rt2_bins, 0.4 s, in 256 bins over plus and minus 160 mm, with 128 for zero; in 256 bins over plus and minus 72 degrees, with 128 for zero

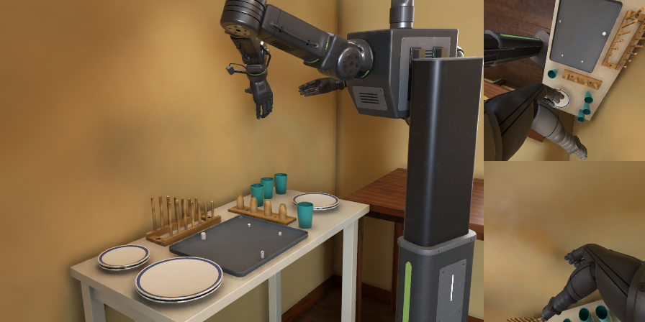R 580 -84 1252, -3 96 -29, 100 4 0, 81, tips 13 -10 103, 18 89 104, 3 90 105, -11 90 102, -24 88 86. L 410 277 1234, 85 -27 -44, 50 19 85, 81, tips 13 10 103, 18 -89 104, 3 -90 105, -11 -90 102, -24 -88 86. Base. Camera -861 1039 1386, 85 -48 -23, -49 -87 -3

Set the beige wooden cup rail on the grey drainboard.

0 128 128 128 128 128 128 0 128 128 128 128 128 128 128 128 128 128 128 128 128 128 128 167 90 149 12 199 157 0 128 128 128 128 128 128 128 128 128 128 128 128 128 128 128 128 128 128
